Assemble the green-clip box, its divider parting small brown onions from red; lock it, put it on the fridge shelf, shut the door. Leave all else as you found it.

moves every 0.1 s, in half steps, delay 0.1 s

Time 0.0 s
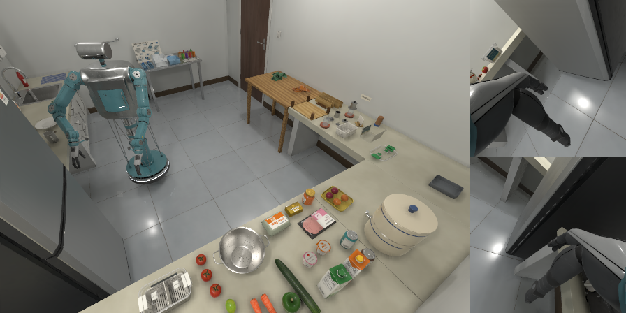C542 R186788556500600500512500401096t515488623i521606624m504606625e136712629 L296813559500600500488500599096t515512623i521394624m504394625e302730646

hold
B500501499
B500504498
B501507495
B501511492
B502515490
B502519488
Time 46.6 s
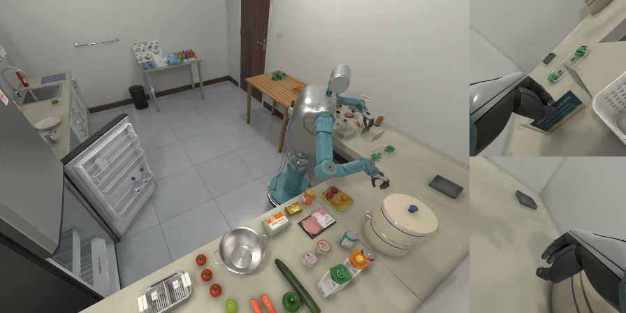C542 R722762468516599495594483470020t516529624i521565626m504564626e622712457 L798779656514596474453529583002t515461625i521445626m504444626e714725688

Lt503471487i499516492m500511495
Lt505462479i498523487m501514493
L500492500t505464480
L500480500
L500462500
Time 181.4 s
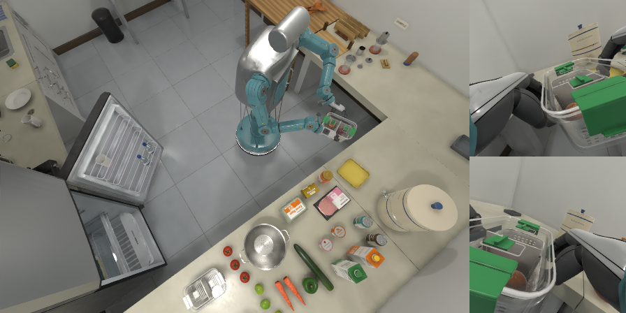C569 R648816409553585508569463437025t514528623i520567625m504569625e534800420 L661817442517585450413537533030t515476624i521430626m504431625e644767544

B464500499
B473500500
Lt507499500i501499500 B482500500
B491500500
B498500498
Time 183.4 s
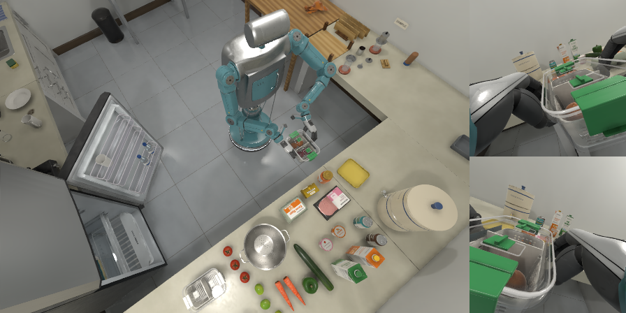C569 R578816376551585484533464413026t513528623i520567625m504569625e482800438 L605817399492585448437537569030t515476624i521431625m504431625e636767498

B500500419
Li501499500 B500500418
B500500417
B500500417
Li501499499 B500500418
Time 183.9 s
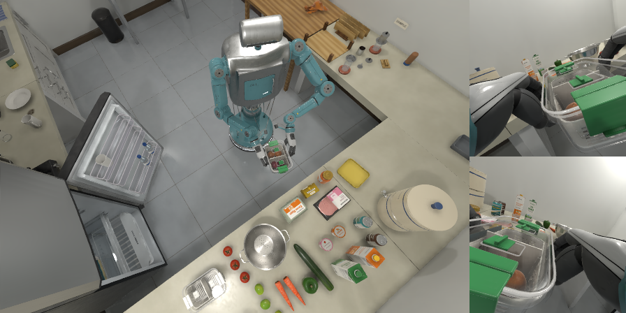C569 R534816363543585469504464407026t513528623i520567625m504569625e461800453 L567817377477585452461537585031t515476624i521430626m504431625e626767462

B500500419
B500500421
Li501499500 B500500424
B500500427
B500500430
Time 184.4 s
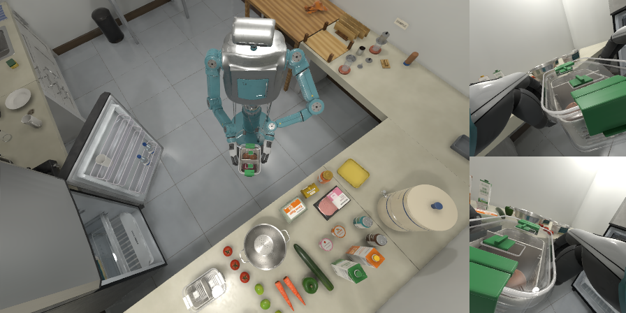C569 R488816365532585457476464410026t513528623i520567625m504569625e447800472 L524817369463585462489537592030t515476624i521431625m504431625e607767431

Li501499501 B500500434
B500500439
B500500444
B500500450
R510498499 B500500456
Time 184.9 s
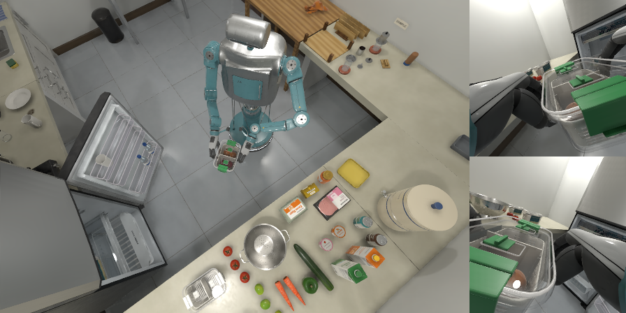C569 R454816377520585451455464419026t513528623i520567625m504569625e440800491 L489817371455585472512537592030t515476624i521431626m504431625e585767411

B500500461
B500500467
B500500474
Li500499500 B500500482
B500500489
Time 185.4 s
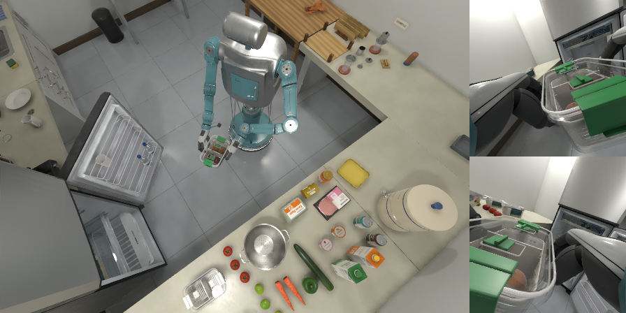C569 R436816387513585448444464426026t513528623i520567625m504569625e438800502 L470817376452585479525537590030t515476624i521431626m504431625e570767403

B500500495
hold
Lt507499500
Li501498500
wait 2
R500500500500500500500 L500500500500500500500 B500500503
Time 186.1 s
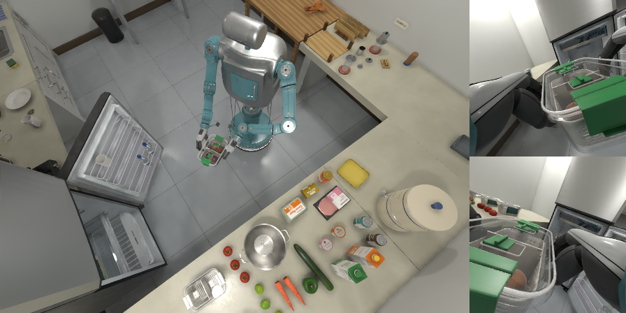C569 R433816389512585448442464427026t513528623i520567625m504569625e438800503 L467817377451585480527537589030t515476624i521431625m504431625e568767402

B500500510
B500500516
Lt503499500 B500500513
Lt502499500 B502500505
Lt501499500 B507500500
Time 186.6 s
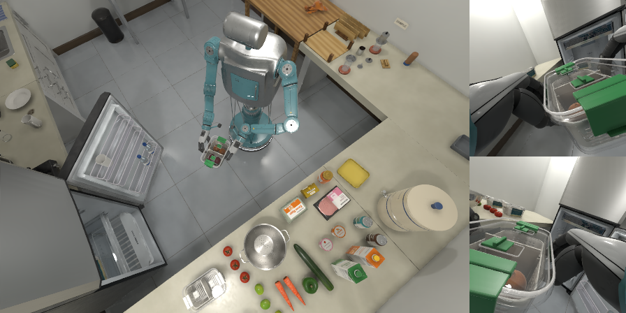C569 R438817386514585449445464425026t513527623i521568625m504569625e438800500 L473817375452585478523537590031t518476625i521430625m504431625e572767404

Li501500500 B514500499
Lt500499499 B521500500
B528500500
Lt500499500 B535500500
Lt500499500 B541500500
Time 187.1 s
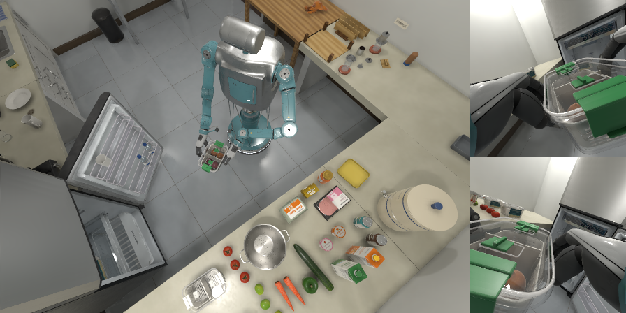C569 R433817376513585449445464425027t513527623i521567625m504569625e434800493 L468817366452585478523537590030t517476624i522430625m504431625e568767396

Lt499499500i500501500m500501500 B546500501
Lt499493499i499505499m500503499 B551500501
Lt499488497i499508498m500504498 B556500500
Lt500491498i500506499m500503499 B560500500
Lt499500500i501499500m500499500 B563500501
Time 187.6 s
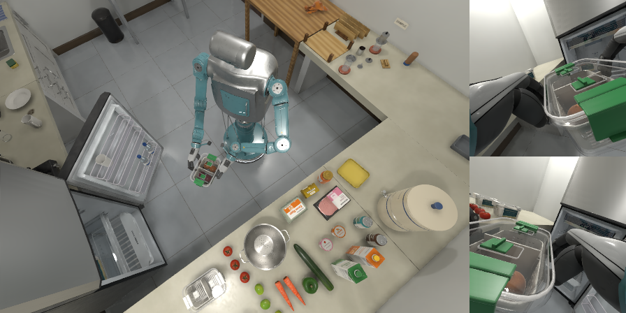C569 R421817351514585449445464425027t513526624i521567625m504569625e423800469 L456817341452585478523537590018t516468623i520436624m504434624e557767372

Rt502501500m500499500 Lt499510502i501492502m500497501 B566500501
Li501491502 B568500500
Rt502502500 Li501493501m500498501 B570500500
Li501496501 B571500501
Rt501500500 B571500501
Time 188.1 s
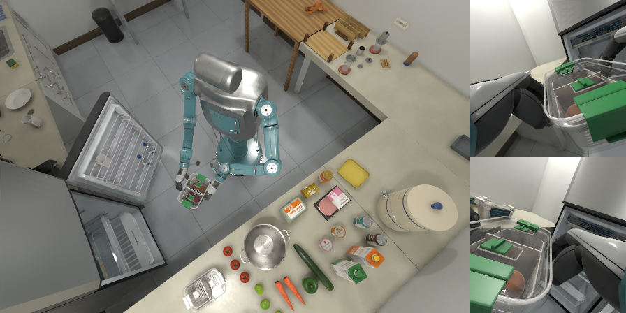C569 R405817317514585449445464425026t514527624i521568625m504568625e407800435 L441817306452585478523536590030t515475624i521429626m504431625e542767339

B571500501
B569500500
Rt501499500m500501500 Li501500500 B567500500
B565500501
Lt501501501i501501499 B562500501
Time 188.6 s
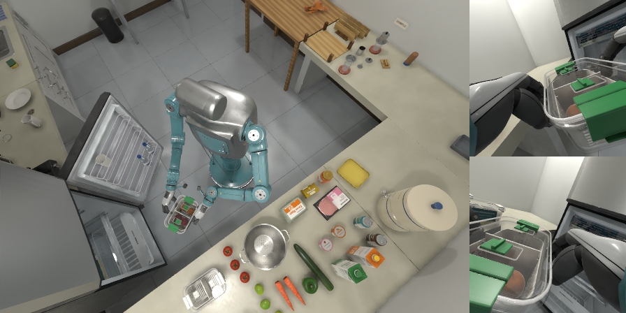C569 R389817282514585449445464425026t514527623i521568625m504569625e391800400 L425817272452585478523536590031t515476624i521428626m504431625e525767304

B557500500
Rt501501500i500499500m500499500 Li501501499 B553500500
Rt502503500i500498500 Lt501500500 B548500501
B543500501
R504496500t501502500 Li501500500 B537500500
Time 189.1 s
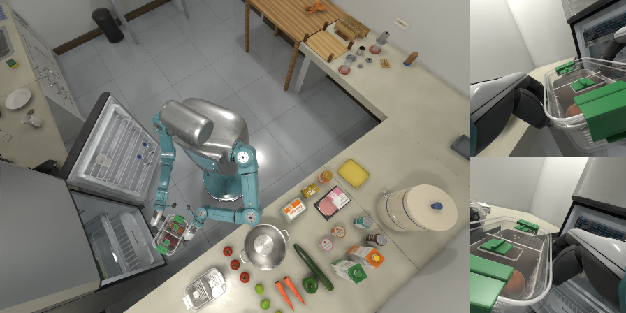C569 R377817254514585449445464425025t514528623i520567625m504568625e378800371 L412817244452585478522536590031t515476625i521430625m504431625e513767276

Rt501500500i501500500 B531500500
Rt501499500i501501500 B524500500
Rt501498500 B517500500
Lt501499500i501500501 B510500500
Rt501498501m500501500 B504500499
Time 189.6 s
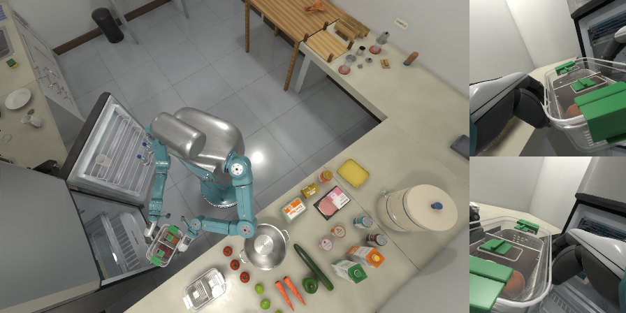C569 R371817242514585449445464425025t514528623i521567625m504568625e371800357 L407817232452585478522536590031t515476625i521431625m504431625e506767261

Ri500501500 B500500491
B499500477
B500500462
Rt501499500 B501500450
Lt501500499 B501500440
